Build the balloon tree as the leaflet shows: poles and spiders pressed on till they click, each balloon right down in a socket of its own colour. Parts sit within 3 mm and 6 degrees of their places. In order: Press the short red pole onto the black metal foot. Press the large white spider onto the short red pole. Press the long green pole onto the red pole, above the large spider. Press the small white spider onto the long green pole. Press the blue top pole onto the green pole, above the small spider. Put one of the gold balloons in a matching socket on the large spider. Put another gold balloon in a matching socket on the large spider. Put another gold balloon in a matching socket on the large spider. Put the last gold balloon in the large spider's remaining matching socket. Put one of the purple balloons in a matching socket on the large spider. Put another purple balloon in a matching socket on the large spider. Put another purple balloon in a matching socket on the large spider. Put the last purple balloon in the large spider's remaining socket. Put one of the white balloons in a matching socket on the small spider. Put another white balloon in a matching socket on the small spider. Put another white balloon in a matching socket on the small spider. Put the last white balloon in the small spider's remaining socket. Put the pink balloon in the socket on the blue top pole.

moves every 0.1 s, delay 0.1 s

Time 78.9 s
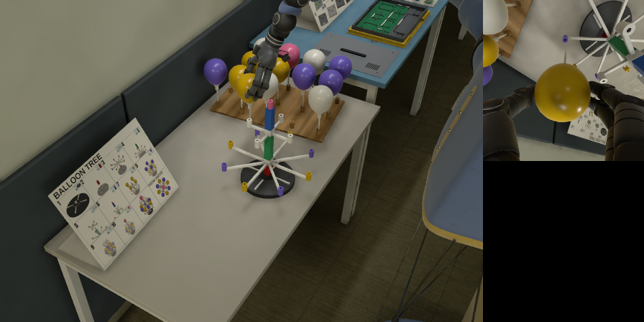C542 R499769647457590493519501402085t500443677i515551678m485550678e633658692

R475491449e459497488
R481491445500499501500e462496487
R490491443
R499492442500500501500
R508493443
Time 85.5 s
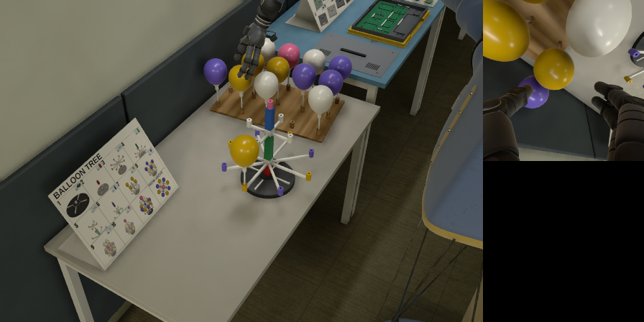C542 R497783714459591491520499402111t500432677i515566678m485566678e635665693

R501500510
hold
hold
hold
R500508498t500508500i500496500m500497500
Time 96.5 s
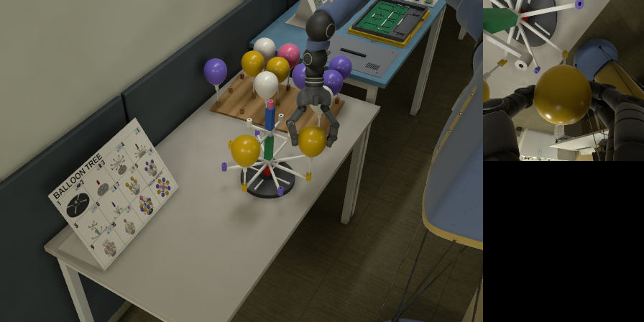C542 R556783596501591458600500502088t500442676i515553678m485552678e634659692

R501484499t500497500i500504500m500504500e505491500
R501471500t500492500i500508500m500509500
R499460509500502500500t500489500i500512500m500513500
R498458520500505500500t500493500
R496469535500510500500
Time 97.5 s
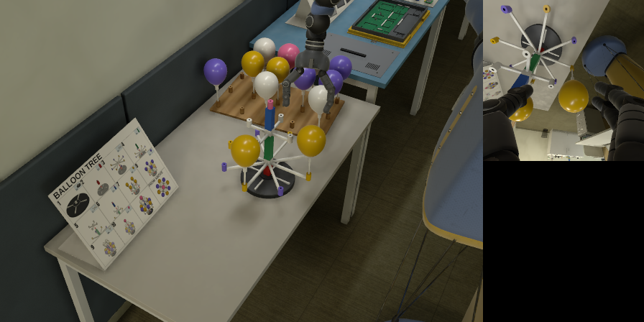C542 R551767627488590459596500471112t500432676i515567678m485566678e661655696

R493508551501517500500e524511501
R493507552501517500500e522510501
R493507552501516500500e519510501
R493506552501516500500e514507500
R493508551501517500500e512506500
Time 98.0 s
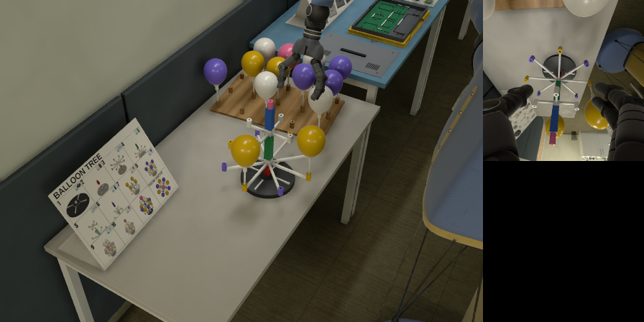C542 R546772659476591465581499442112t500432676i515567678m485566678e671659696

R492507551501517501500e511506500
R493507551501516501500e508505500
R493507552501517500500
R493507551501517500500
R492507551501517501500
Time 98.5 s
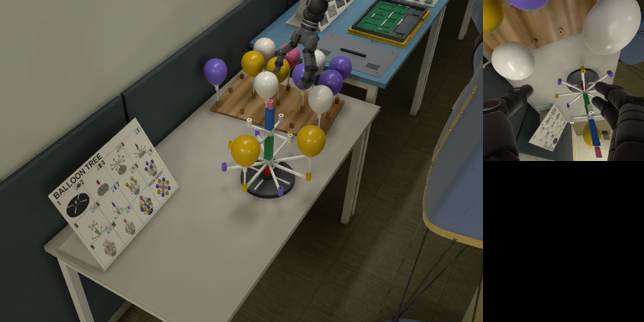C542 R542777687467591474560499420112t500432676i515567678m485566678e675662696

R492506551501516501500
R493507551501516500500
R492507551501517500500e491503501
R492506550501517500500e489503501
R493505547502516500500e488502501
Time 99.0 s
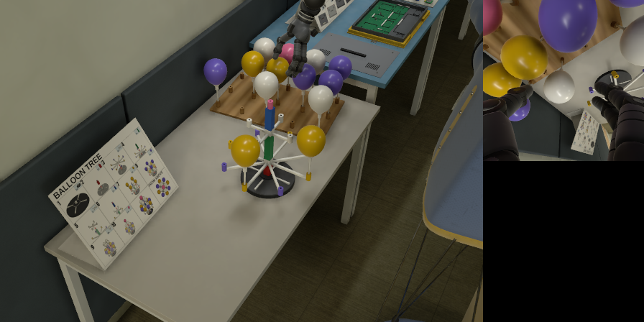C542 R538781716461591485533498406112t500432676i515567678m485566678e672664696

R493505543502514501500
R495504532501511500500
R497502521501507500500
R498500509501504500500
hold
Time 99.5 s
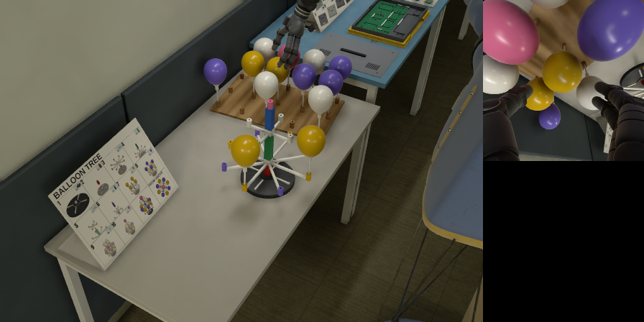C542 R535783729459591491520499402112t500432676i515567678m485566678e667665696

hold
hold
R501507499t500505500i500495500m500495500
R500516500t500506500i500494500
R500524500i500494500m500494500
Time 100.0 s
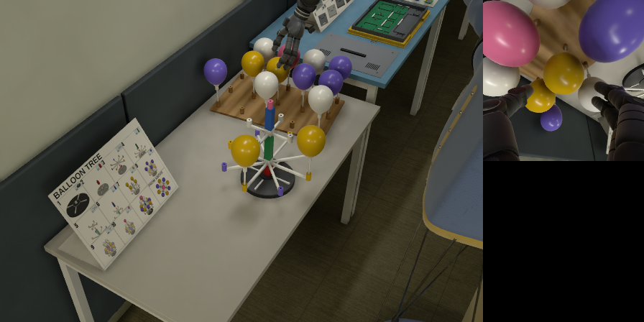C542 R535787729459591491520499402105t500436676i515563678m485563678e666666697

R500526500i500494500m500494500
R500522499i500494500m500494500
R500516498501500501500t500502500i500494500m500494500e491506499
R501509498t500503500i500494500m500494500
R502503498t500504500i500494500m500495500
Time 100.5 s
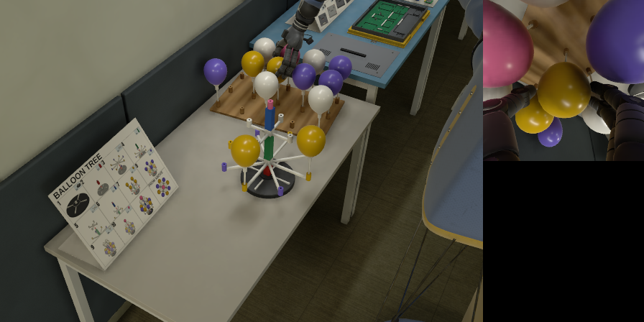C542 R535798729459591492520500402093t500439676i515555678m485555678e663669697

Rt500504500i500495500m500495500
Rt500504500i500500501m500495500
Rt500499500m500495500
Rt500503500i500497500m500498500
Rt500508500i500493499m500495500
Rt500514500i500490499m500492500
R501495499m500491500
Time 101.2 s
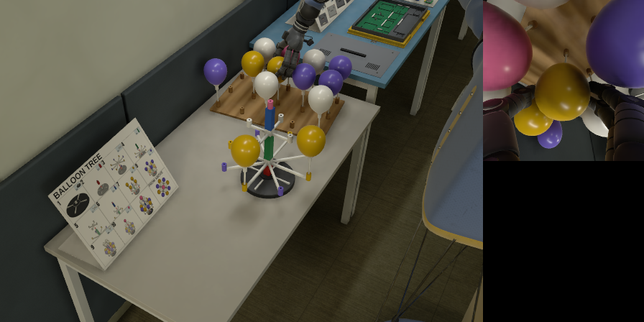C542 R535799729458591492520500402086t500442676i515552678m485551678e663669697

R501491499t500514499i500489499m500489499
R500484498
R500476497
R503466490i500488499
R507460479
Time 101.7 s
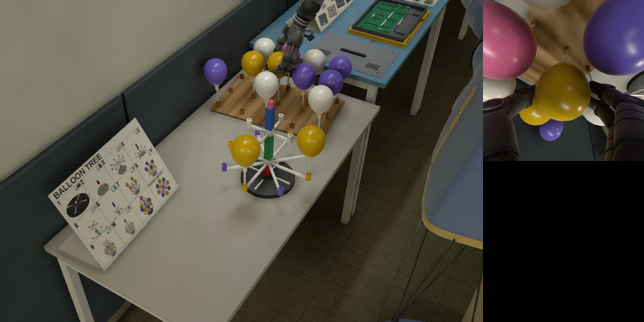C542 R536789728458591492520500402085t500443676i515552678m485550678e667667697

R512465466
R515474454e527494499
R518484448
R517489446500500500500
R513492444
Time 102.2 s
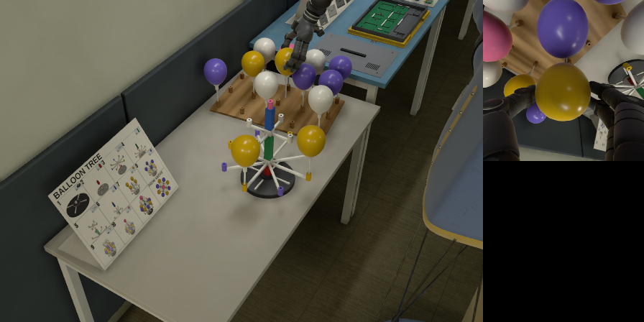C542 R543777706458590493519501402085t500443676i515552678m485550678e683665695

R506490443
R496490444499499500500e497497500
R486489446e485494502
R476489449e472494503
R470489452500500500500e464493503
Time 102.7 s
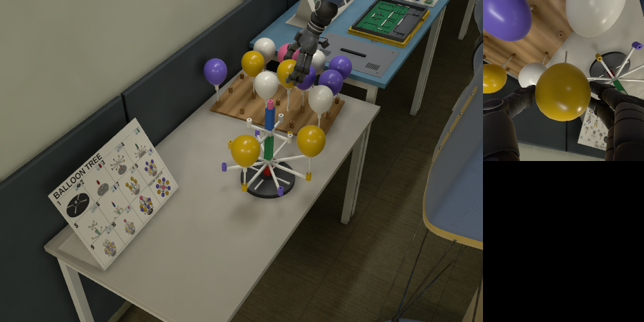C542 R538772675458590493519501402085t500443676i515552678m485550678e680663696

R464489457500500501500e459492502
R460488461e453488500
R457489464
R456489467500499501500
R455489468
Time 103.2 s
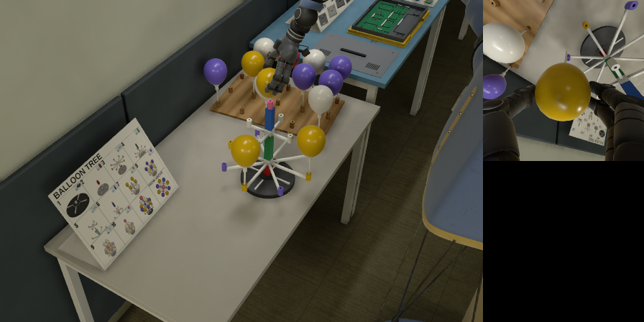C542 R515767656457590493520502402085t500443676i515552678m485550678e654658695

R455490468
R454491467e447492490
R455494469501500501500e448493488
R460504471e451500487
R467515476e460509489
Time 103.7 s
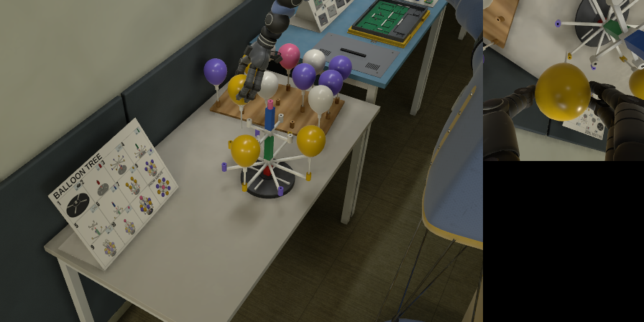C542 R492767640457590493520503402085t500443676i515552678m485550678e626654690

R481519485e475511493
R493517494
R501509499
R502502499
hold
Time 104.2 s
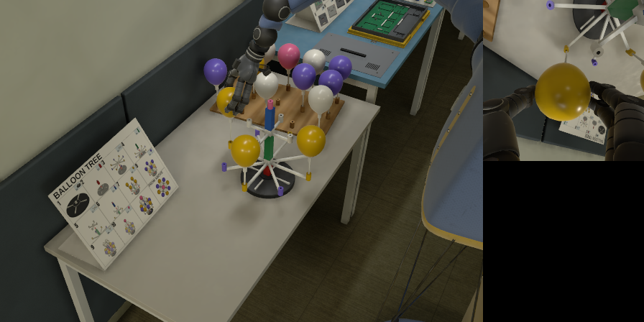C542 R488773638456590493520503402085t500443676i515552678m485550678e619657688

hold
R500501499
R500504500
R500505500
R500504499
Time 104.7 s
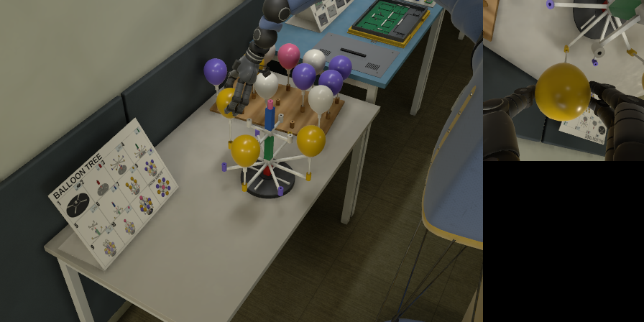C542 R488775638456589493520503402085t500443676i515552678m485550678e618658688

R500504498
R500504498
hold
hold
hold
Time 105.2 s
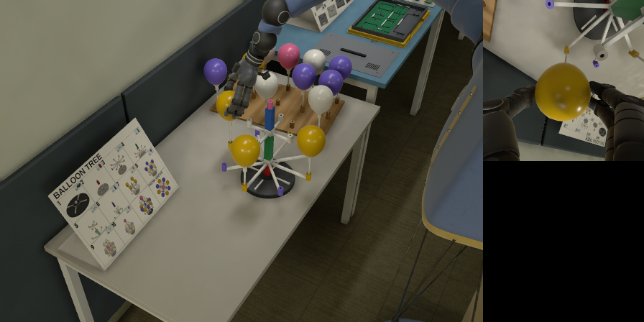C542 R488777638456589493520503402085t500443676i515552678m485550678e618659688

R501503499
R501508499
R501510499
R500508498
R501505498
R501503499
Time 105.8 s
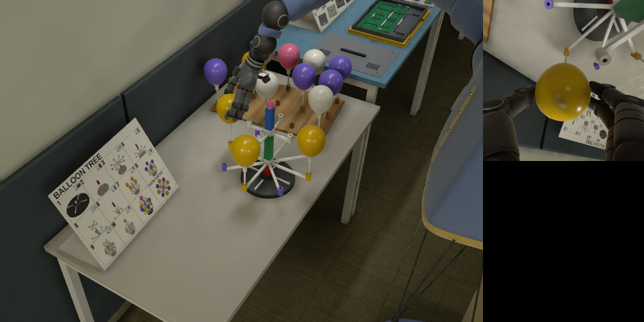C542 R488781638456590493520502402085t500443676i515552678m485550678e617662687

hold
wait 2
Rt500510500i500492500m500492499
R501499498t500503500i500497500m500497500
Rt500499500i500501500m500501500
R500496499t500498500i500502500m500502500
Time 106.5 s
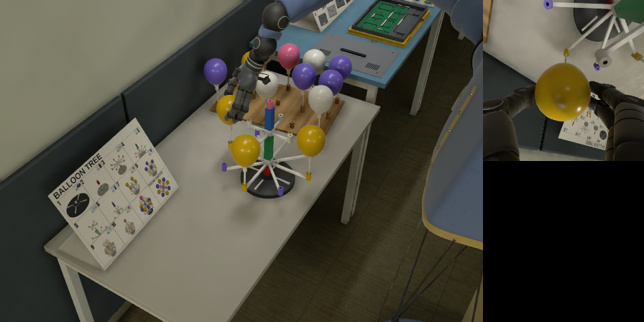C542 R488782638456589493520503402087t500442676i515553678m485551678e617662687

R500483499t500497500i500503500m500503500e502490500
R501468501t500496500i500504500m500504500
R504458511t500489500i500513500m500514500
R507458523500499500500t500493500
R510472539500498500500i500508500e525491507
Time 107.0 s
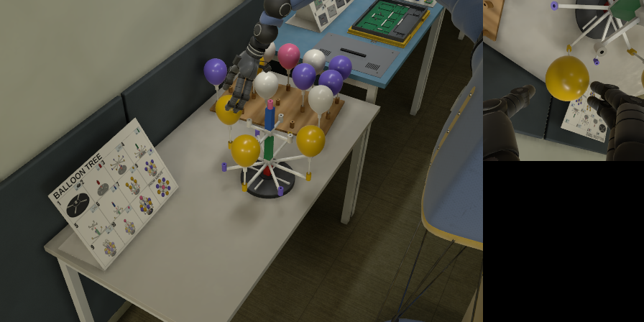C542 R489767644455589493520503402109t500432676i515564678m485563678e624655689

R511490550500498499500e524498507
R511503555500498499500e523505507
R512510555500497499500e520508506
R512511554500497499500e517509505
R513510553500498500500e515507504
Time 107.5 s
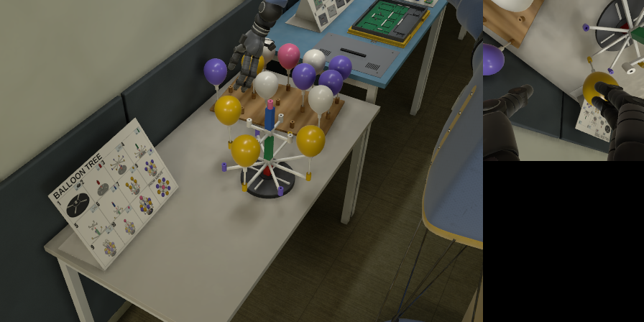C542 R495768672457590490525502403111t500432676i515566678m485566678e636656692

R513510553500498500500
R513510554500498500500
R512510554500498500500
R512510553501497500500e498507500
R512510554501497499500e493505499
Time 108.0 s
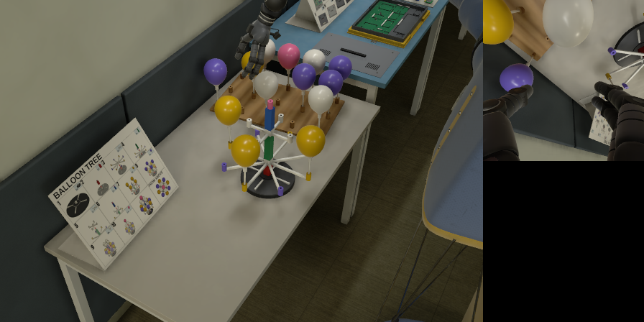C542 R501774702458590487530501405111t500432676i515566678m485566678e641659694

R512510553500498499500e491506499
R512510553500498500500e488508498
R512509553501498500500
R512509551501498500500
R511509546501498500500
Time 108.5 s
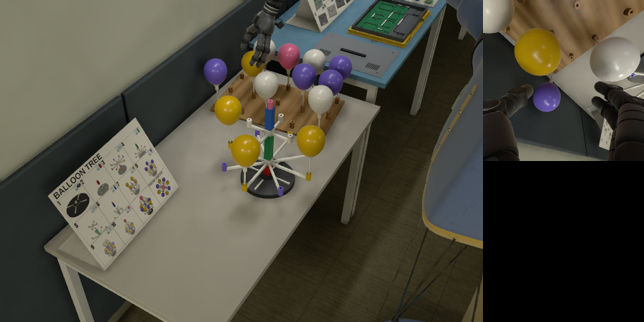C542 R508781733460590484535499406111t500432676i515566678m485566678e636662693

R509507535
R506503522501500499500
R504500509501500499500
R501498501
hold
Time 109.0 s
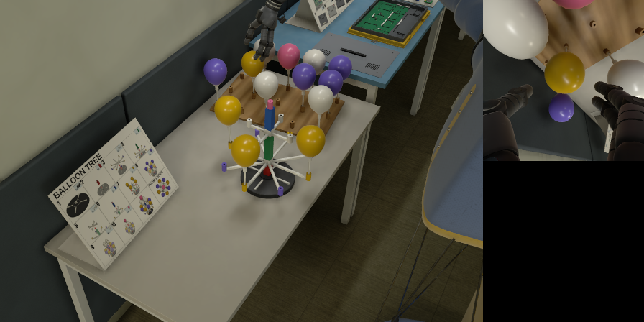C542 R510783742461591484537499407111t500432676i515566678m485566678e631664692

hold
hold
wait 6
R501498499
hold
hold
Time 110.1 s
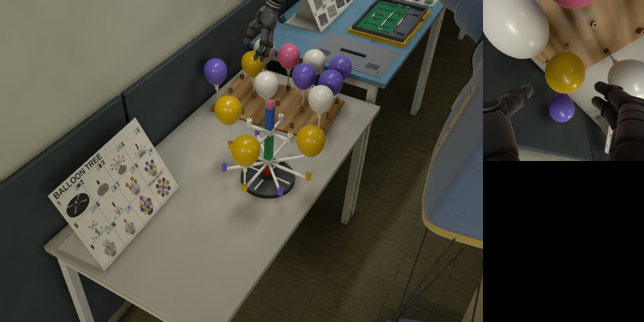C542 R510783742461591485536500407111t500432676i515566678m485566678e631664692

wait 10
R501506498t500511500i500495500m500494500
R501516497
R501524497t500507500i500495500m500494500
R500526498t500499500i500495500m500494500
R501522498i500495500m500494500
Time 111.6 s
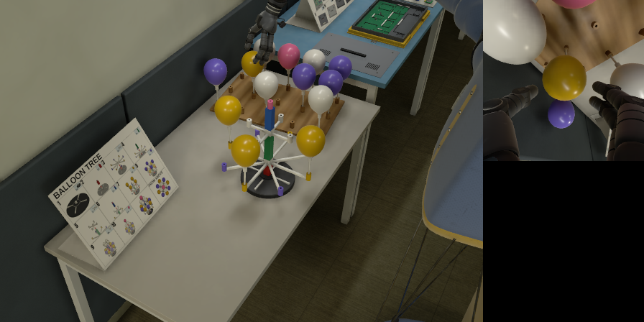C542 R510793742461591484537500407096t500441676i515561678m485559678e628670691

R502517499t500499500i500495500m500495500
R502508499t500503500i500495500m500495500
R501503498t500504500i500495500m500495500
Rt500504500i500495500m500495500
Rt500499500i500499500m500495500
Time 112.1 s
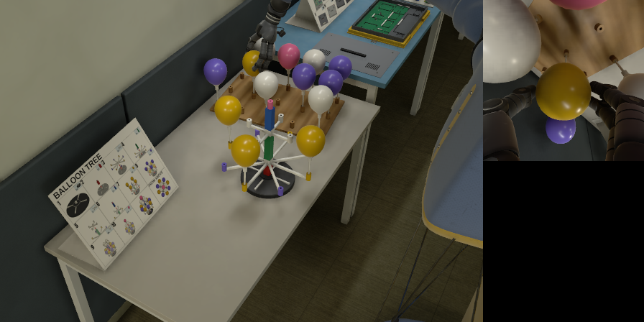C542 R510798742461591484536500407088t500442676i515554678m485552678e628673691

Rt500502500i500498500m500498500
Rt500507500i500495500m500496500
Rt500513500i500491500m500493500
Rt500513500i500491500m500491500
R501495498t500513499i500489499m500489499
R501491498
R501484498
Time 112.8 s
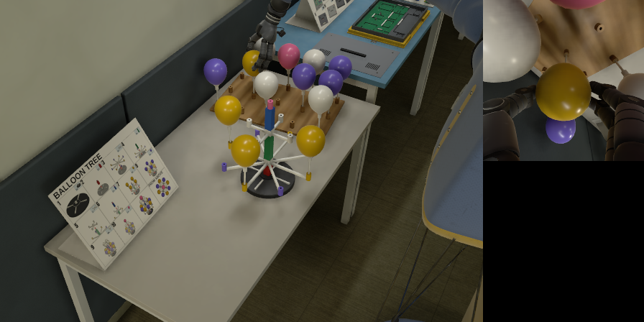C542 R510797741461591485536500407085t500444676i515553678m485551678e628672691

R502476498e498490499
R507467494e507483501
R514461488
R526465480
R536475473500500500500
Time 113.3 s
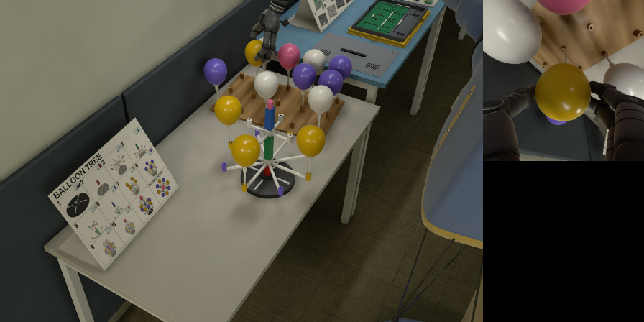C542 R516782737460591485536501407085t500444676i515553678m485550678e641662694

R541484468
R541489465499499501500
R536492461e545499502
R532493457
R524491452500500500500
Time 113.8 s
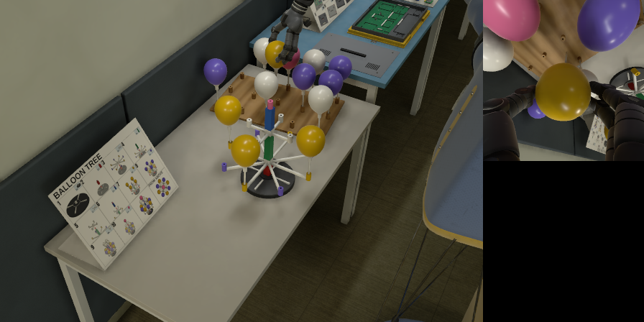C542 R535776719459590486536502407085t500444676i515553678m485550678e670660696

R520492450
R515491448
R511491447499499500500
R507492446e510501499
R504493446e506499500
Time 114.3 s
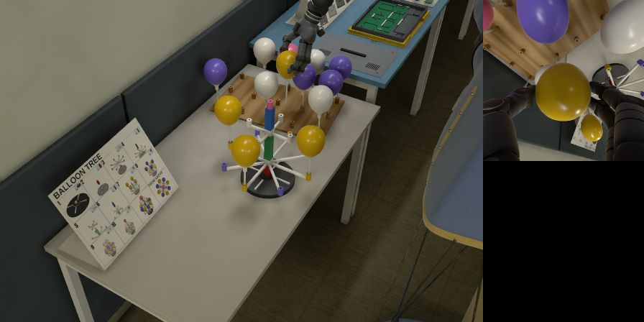C542 R543772692459590487536503407085t500444676i515553678m485550678e683663695

R501492445e501499500
R501492445500499501500
R501492446
R501494447e493498501
R500498450e488497501
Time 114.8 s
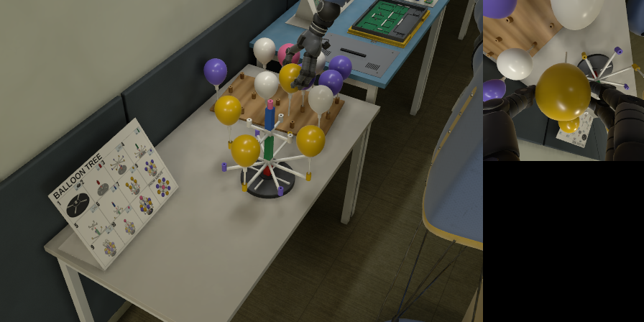C542 R543769664458590487536503407085t500444676i515553678m485550678e682662695

R500502456e487497501
R501509471
R501510486
R502508495
hold
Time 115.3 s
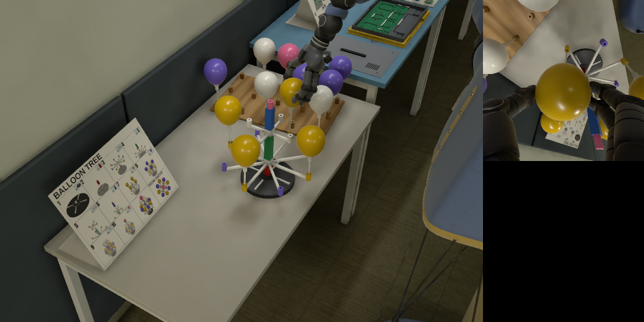C542 R543773651458590486537503407085t500444676i515553678m485550678e677662696

hold
hold
R501501498
R502503499
R502504499
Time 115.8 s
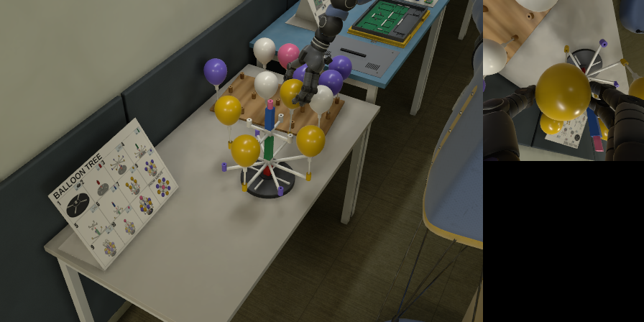C542 R544774651458590486537503407085t500444676i515553678m485550678e678662696

R500504498
R499505498
R500504498
R501502498
hold
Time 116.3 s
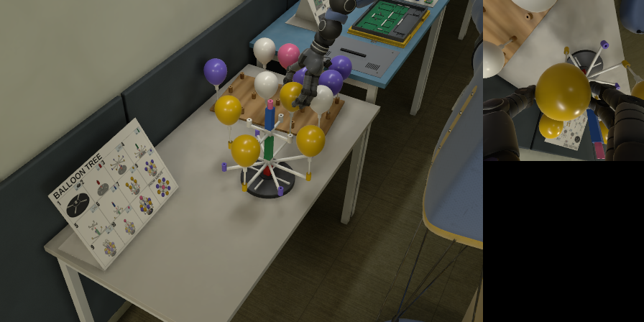C542 R543777651458590486537503407085t500444676i515553678m485550678e677663696

hold
hold
R500503499
R501507499
R501509499
R501508499
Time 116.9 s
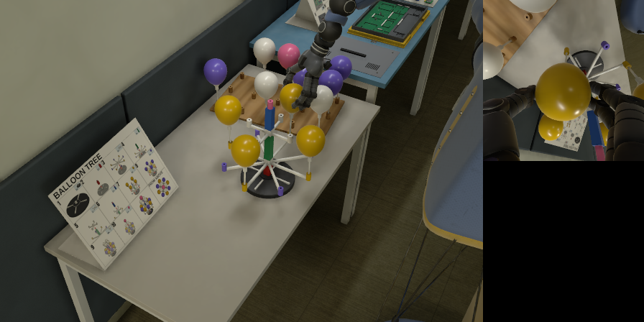C542 R543779651458590486537503407085t500444676i515553678m485550678e676664696

R500505498
R500502498
hold
R501500499
hold
hold
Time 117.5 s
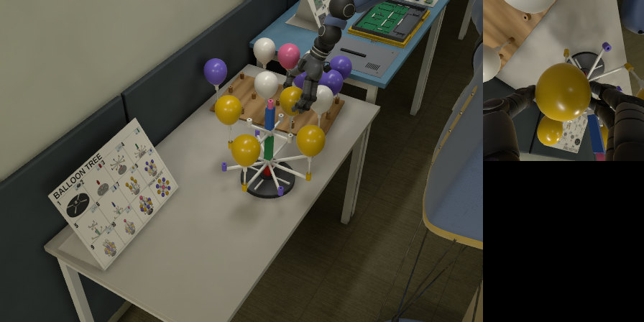C542 R543782651458590486537503407087t500443676i515553678m485551678e676664696

Rt500510500i500492500m500492500
R501499498t500503500i500497500m500497500
Rt500499500i500501500m500501500
R501496499t500498500i500502500m500502500
R501484499t500497500i500503500m500503500
R502471501t500496500i500504500m500504500e512494499
R510467510t500489500i500512500m500514500e521494497
R519472521t500492500e533500496
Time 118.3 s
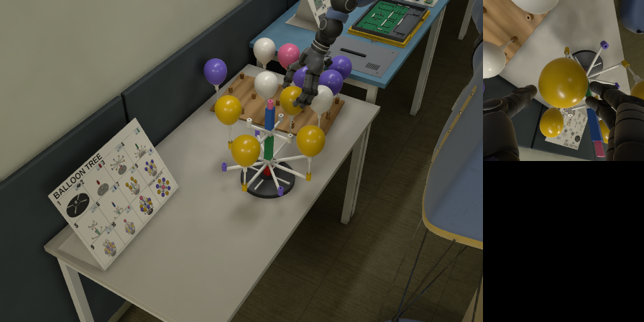C542 R545773653458590486537503407099t500437676i515559678m485557678e681662696

R527487532i500507500e542508495
R532500540500501499500
R534510543
R533512542500500499500
R533513541500500499500
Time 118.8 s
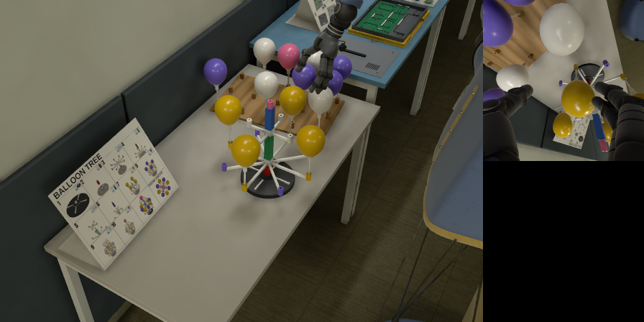C542 R561773674458590486536502407112t500432676i515566678m485566678e702668692

R534513541500500499500
R534512541500500499500
R533512541500500499500
R532512538
R529511534500501499500
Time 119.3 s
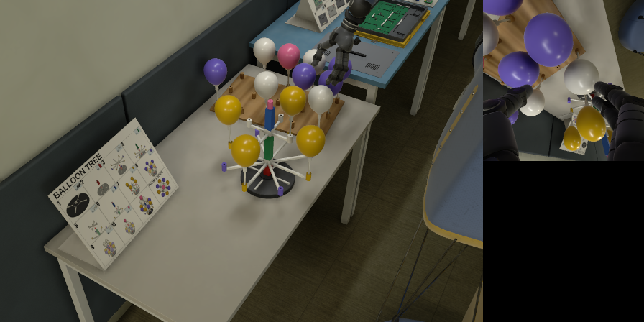C542 R580781698460590484537500407112t500432676i515566678m485566678e717673687

R521507526e508507495
R514504517500500499500
R507501509
hold
R501498498
